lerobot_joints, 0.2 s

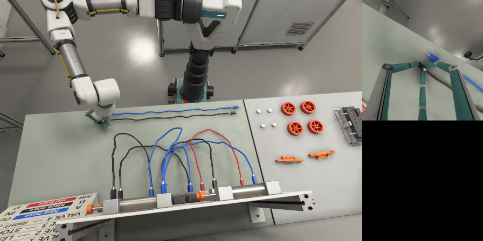R joints 122 74 -125 107 -105 87 113, 471 -469 15, 6 -34 -94, -15 93 -35, 21, tips 0 -19 199, 13 7 199, -14 8 200. Torso joints 292. Base. Camera 797 -125 904, -38 3 -93, -6 100 6
{"j1.pos": 121.6, "j2.pos": 74.2, "j3.pos": -124.6, "j4.pos": 106.9, "j5.pos": -105.0, "j6.pos": 87.4, "j7.pos": 113.3, "grip.pos": 12, "thumb_x.pos": 0.0, "thumb_y.pos": -19.2, "thumb_z.pos": 199.4, "index_x.pos": 13.2, "index_y.pos": 7.5, "index_z.pos": 199.5, "middle_x.pos": -14.0, "middle_y.pos": 7.8, "middle_z.pos": 199.8, "t1.pos": 292.4, "forward.pos": 0.0, "left.pos": 0.0, "turn_left.pos": 0.0}

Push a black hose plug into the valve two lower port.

{"j1.pos": 119.7, "j2.pos": 69.7, "j3.pos": -126.1, "j4.pos": 110.2, "j5.pos": -111.8, "j6.pos": 90.2, "j7.pos": 121.6, "grip.pos": 9, "thumb_x.pos": 0.0, "thumb_y.pos": -19.5, "thumb_z.pos": 200.0, "index_x.pos": 9.2, "index_y.pos": 5.5, "index_z.pos": 199.5, "middle_x.pos": -9.0, "middle_y.pos": 5.3, "middle_z.pos": 199.7, "t1.pos": 292.1, "forward.pos": -0.1, "left.pos": 0.0, "turn_left.pos": 0.0}
